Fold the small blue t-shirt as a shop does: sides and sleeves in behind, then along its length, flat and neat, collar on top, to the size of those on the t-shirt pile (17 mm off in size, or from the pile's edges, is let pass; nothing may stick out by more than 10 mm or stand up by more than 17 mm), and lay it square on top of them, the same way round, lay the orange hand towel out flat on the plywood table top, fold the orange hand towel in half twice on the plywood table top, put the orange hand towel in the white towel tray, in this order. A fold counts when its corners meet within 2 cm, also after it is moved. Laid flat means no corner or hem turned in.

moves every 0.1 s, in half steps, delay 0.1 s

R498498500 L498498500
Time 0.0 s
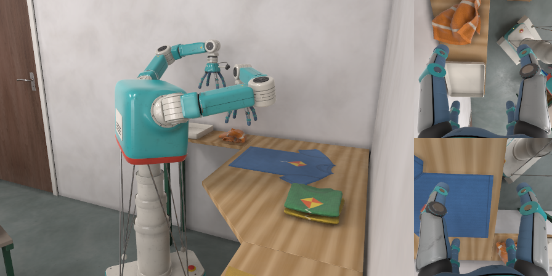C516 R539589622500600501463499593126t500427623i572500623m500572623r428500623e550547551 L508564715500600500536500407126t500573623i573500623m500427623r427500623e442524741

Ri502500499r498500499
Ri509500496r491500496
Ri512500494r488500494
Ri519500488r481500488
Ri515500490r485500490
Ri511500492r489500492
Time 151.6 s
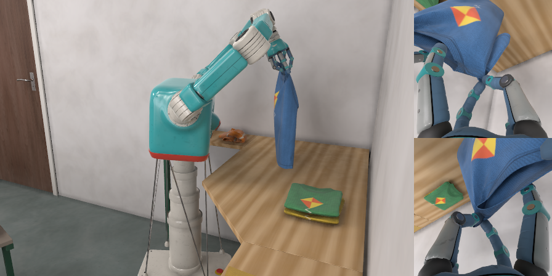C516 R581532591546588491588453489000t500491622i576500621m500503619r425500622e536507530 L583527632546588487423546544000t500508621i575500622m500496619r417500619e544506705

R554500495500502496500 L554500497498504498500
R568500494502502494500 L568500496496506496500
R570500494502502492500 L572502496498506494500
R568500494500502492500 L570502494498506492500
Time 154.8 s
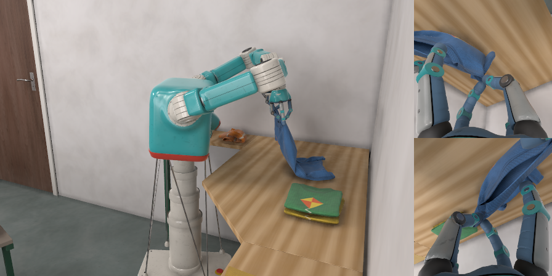C516 R577583590518598497597482484000t500491622i576500621m500503619r425500622e549530522 L578579632517598495412518544000t500508622i575500622m500497619r417500619e558525706

R430548506503502514500m500474477 L428548504503496514500
R430550504503502514500e504518494 L428550504503496514500
R432552504503502514500e506520498 L430554502503496514500
R438550504501500514500e508520500 L436552502503496514500
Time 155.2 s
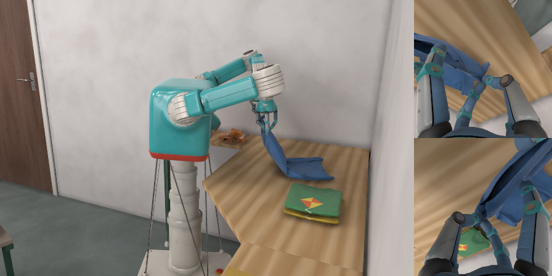C516 R562594591508600499598492482000t500491622i576500621m500503618r425500622e550534520 L562591633507600498409508541000t500508622i575500622m500497619r417500619e559528707

R462532504501500510500e506514500 L460532502
R486508501e502508500
L496498500
L498496500502500500500
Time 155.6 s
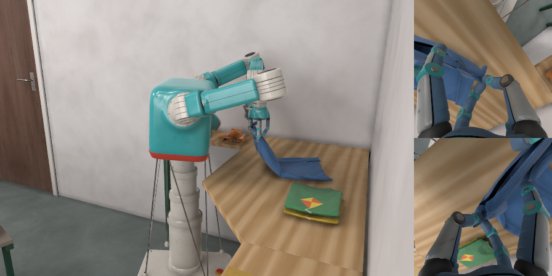C516 R555600592502600500598498481000t500491622i576500621m500503618r425500622e552537520 L555597633502600499408503540000t500508622i575500622m500497619r417500619e561531705

hold
hold
hold
hold
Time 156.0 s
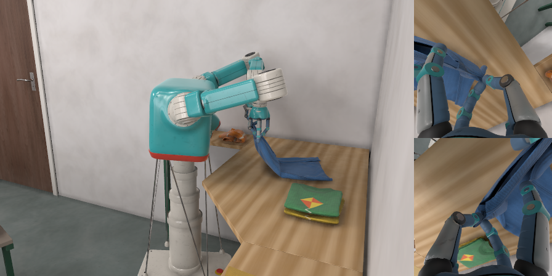C516 R555599592502600500598498481000t500491622i576500621m500503618r425500622e551537520 L555597633502600500408502540000t500508622i575500622m500497619r417500619e561531705

hold
hold
R470526502502500506500 L470528500502498508500
R444556505503502514500 L440560503503498514500e515526483
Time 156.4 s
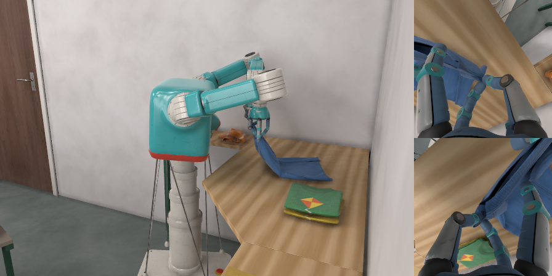C516 R553602592500600500598500481000t500491622i576500621m500503618r425500622e552538520 L553599633500600500408500539000t500508622i575500622m500497619r417500619e562532704

R436570504503502516500 L432574502503498516500
R440568505503502514500 L436572502503496514500
R446566503501502512500 L444568503503496510500
R454562503502500508500 L454564503502498508500
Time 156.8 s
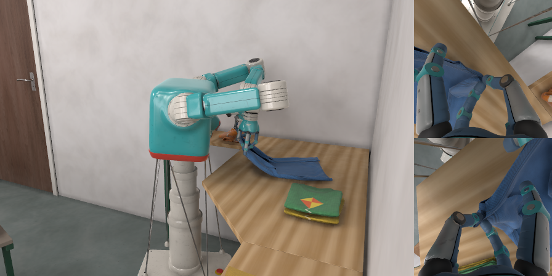C516 R541615593490600502598510480000t500491622i576500621m500503618r425500622e554546521 L541614634490599502408490537000t500508622i575500622m500497619r417500619e565539700

R462556502502500504500 L462560504
R466554502 L464558502500498502500e511536477
R470550502500500502500 L470556500e509534474
R476546503 L476550501500498502500
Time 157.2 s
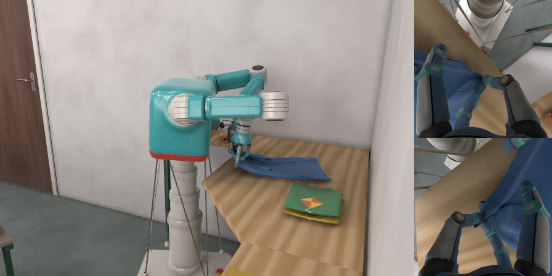C516 R533628593487599502597513480000t500491622i576500621m500503618r425500622e557555524 L533627634487599503408487536000t500508622i575500622m500497619r417500619e568548695

R484536501 L484538501
R490526499 L490526501
L494512502
R498502500 L496502500
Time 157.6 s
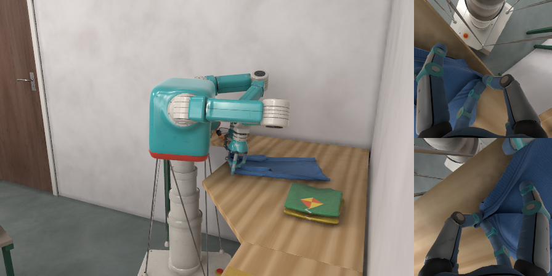C516 R531635593486599502597514480000t500491622i576500621m500503618r425500622e558562526 L530635635486599503407486535000t500508622i575500622m500497618r417500619e569554692

hold
hold
hold
hold
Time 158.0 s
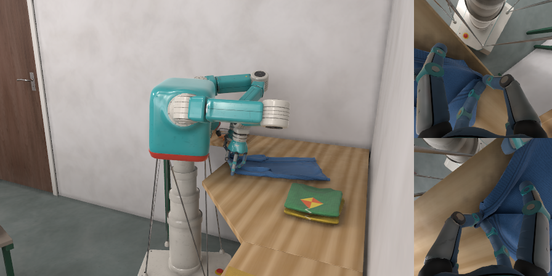C516 R531636593487599502597514480000t500491622i576500621m500503618r425500622e558562526 L529635635486599503407486535000t500508622i575500622m500497618r417500619e569555692

R500506500503500510500 L500508500504500506500
R500512500505500518500t500523483m500475478 L500516500505500512500t500477482m500525477
R500508500t500517488i505500498m500482486r494500498 L500512500503500510500t500484488i506500497m500518486r496500497
R500502500t500503497i511500494m500499499r488500494 L500502502500500504500t500497497i512500494m500501499r493500495
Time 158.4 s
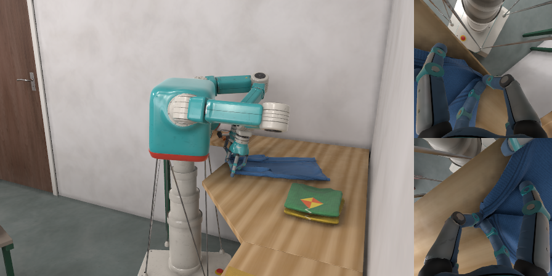C516 R531638593479598505596522480000t500491622i576500621m500503618r425500622e557564524 L530638635481598505408480535000t500508622i575500622m500497618r417500619e569557692

Rt500493501i517500489m500513504r485500491 Lt500508501i516500491m500487504r488500491
Rt500492501m500516505r485500490 Lt500509501i513500491m500484505
Rt500492502i510500493m500517505 Lt500510502i509500493m500484505
Rt500497501m500508503r493500494 Lt500504501m500492502
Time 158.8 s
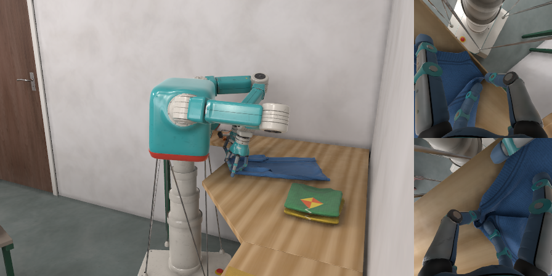C516 R531638593479598505596522480016t500484623i591500612m500513622r409500613e557565523 L530638635480598505409480535015t500515622i591500613m500487622r407500612e569558693

Ri504500497m500502501 Li506500494m500498501r497500497
Lr498500498
hold
Li503500497r497500498
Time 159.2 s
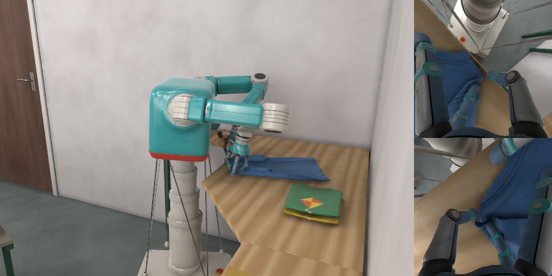C516 R531638593479598505596522480021t500482623i596500608m500517623r404500608e557565523 L530638635480598505409480535022t500518623i593500612m500483623r406500610e569558693

Li503500497
R496498500500500502500m500502501 Lm500499500r498500498
R490498501 L496498500
R480498503500500500500t500498500m500503500 L494496500t500502500m500497500
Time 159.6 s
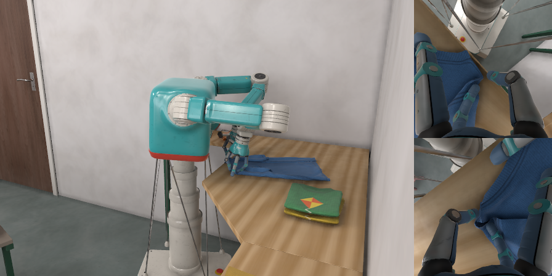C516 R530638593478597505595523480022t500482623i597500608m500518623r404500608e557565523 L529638635480598505409480535022t500518623i592500612m500483623r404500608e569558693

R474498503m500503500 L494494500
R474498501t500497500m500505500 L494490500t500503500m500497500
R484492499 L498484500
R498484496t500497500m500505500 L504478502t500503500m500496500
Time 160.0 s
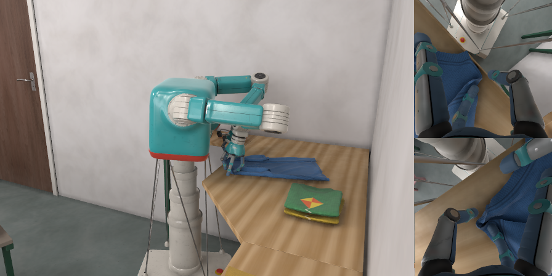C516 R525637594478597504595522480029t500480623i597500608m500522623r404500608e557566525 L529636635480598505409480535027t500521623i592500612m500480623r403500608e569557693

R511466491 L512470505m500497500
R519452487t500498500m500501500 L516462507t500502500
R521450487500498500500m500499500 L518458507
R521452485500496498500t500499500 L518458507m500499500
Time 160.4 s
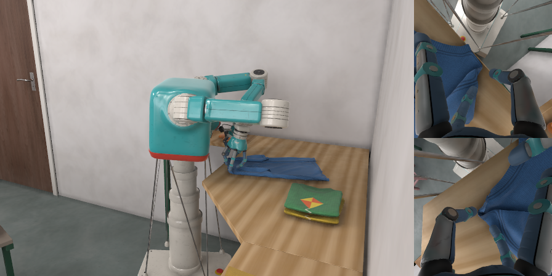C516 R528630592478597504596522481034t500477623i597500608m500525623r404500608e556561522 L531630636480598505409480535032t500523623i592500612m500477623r403500608e569553696

R525454483500494498500e489458479 L518460505500498498500
R525456481500490496500 L518460505500496496500t500501500e491464516
R527456482500486494500 L520458507498496494500
R529454480500482492500 L520456507498496492500
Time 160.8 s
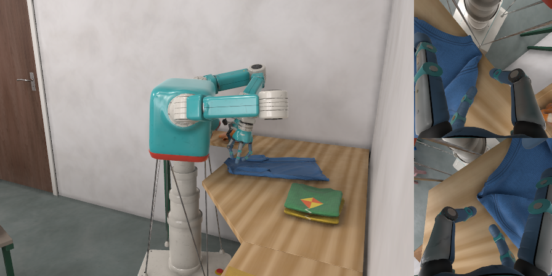C516 R534621588480598504597520487033t500477623i597500608m500524623r404500608e554553517 L536622637482598504407482533034t500523623i592500612m500477623r403500608e567547700

R533456478500480492500 L520458507498496492500
R535456476501478490500t500499500m500501500 L522456507498496492500
R538456474499474488500 L522456507499494490500
R540456474499470488500 L522454507499492488500
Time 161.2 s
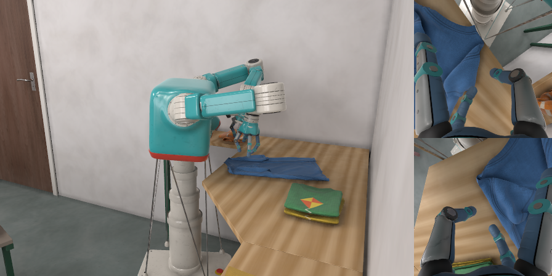C516 R543611582488599501599512505035t500476623i597500608m500524623r404500608e549545510 L541612639489599502405489530034t500524623i592500612m500477623r403500608e563538706

R540456472501466486500 L524452507499492488500
R542456470501466486500 L524454507499492488500
R536466474501472488500 L520462507499494488500
R525476481501478490500 L514472505499496490500
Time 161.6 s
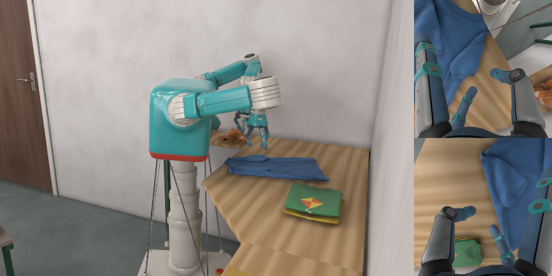C516 R552602576498600500596502528035t500476623i597500608m500524623r404500608e544541505 L547603640498600500403498525034t500524623i592500612m500477623r403500608e560532710

R513486491 L506484502
hold
R500498502500500500500
R498498500
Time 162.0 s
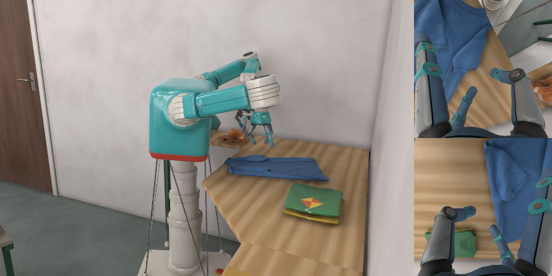C516 R554601575500600500594500533035t500476623i597500608m500524623r404500608e543540504 L548601641500600500403500524034t500524623i592500612m500477623r403500608e559531711

hold
hold
hold
R514500495500492500500 L501502488500492500500
R533502490500484500500 L503508474500482500500e508494470
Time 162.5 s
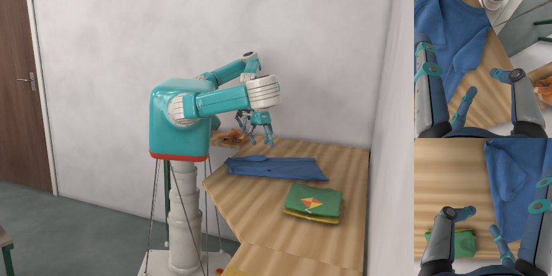C516 R554601575500600500594500534035t500476623i597500608m500524623r404500608e543541503 L548601640500600500403500523034t500524623i592500612m500477623r403500608e559531709

R553508483500474500500 L508516460500472500500
R565510480500466500500 L509520452500466500500
R571514480500464500500 L509522452500466500500
R571514482500466500500 L509524452500466500500
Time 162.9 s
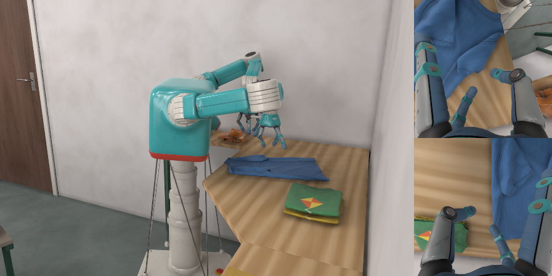C516 R564603572500600500587500550035t500476623i597500608m500524623r404500608e544544503 L549604633500600500400500505034t500524623i592500612m500477623r403500608e562531702

R569516484498466500500 L509524452498468500500
R567518488498464498500 L506522456498470500500
R565520492500464498500 L506524458500470500500
R562520494500466500500e517516521 L506524460500472498500
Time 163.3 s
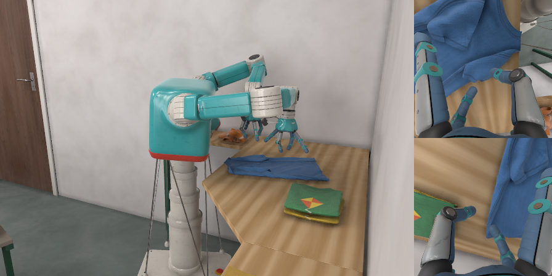C516 R582607568500600500568500573035t500476623i597500608m500524623r404500608e547550506 L552611622500600500402500478034t500524623i592500612m500477623r403500608e565535688

R562522496500468500500e519516525 L506524462500474498500
R562524502500468498500e520518529 L506524464500474500500
R558526501500468498500 L506524464498476500500
R558528501500468500500 L506524466498478500500
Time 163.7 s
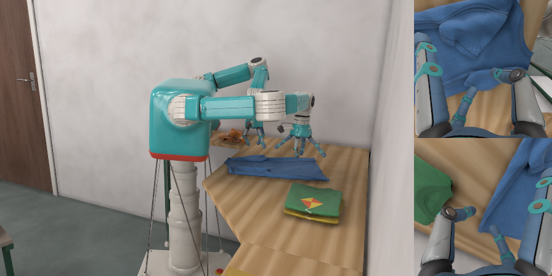C516 R594612568500600500552500586035t500476623i597500608m500524623r404500608e551553510 L553616614500600500408500461034t500524623i592500612m500477623r403500608e566537681

R558530503500468500500 L506524468500480500500
R558534505500468500500 L506526470500480500500
R556536507500470498500 L504526470500482500500
R552536509500470498500 L504524472500484500500
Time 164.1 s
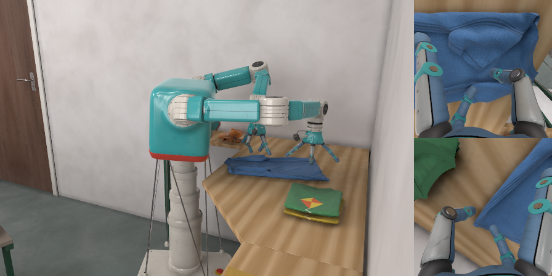C516 R607619569499600500530500595035t500476623i597500608m500524623r404500608e555559519 L555622607500600500415500447034t500524623i592500612m500477623r403500608e566542674

R542530508500476498500 L503520480500486500500
R530522508500484500500 L501514488500490498500
R514510505500492500500 L498506494e498500492
Le498494496
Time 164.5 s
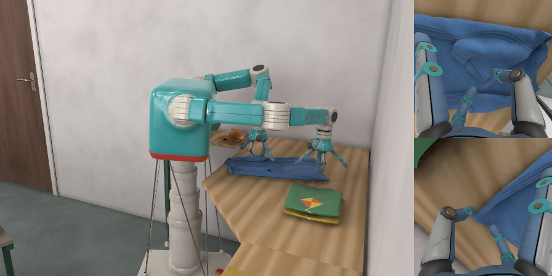C516 R617627570500600500513500599035t500476623i597500608m500524623r404500608e558564528 L556627603500600500421500438034t500524623i592500612m500477623r403500608e566545669

L498496498498500500500
hold
L500498502500502500500
R502502502500498498500 L496504502500508500500
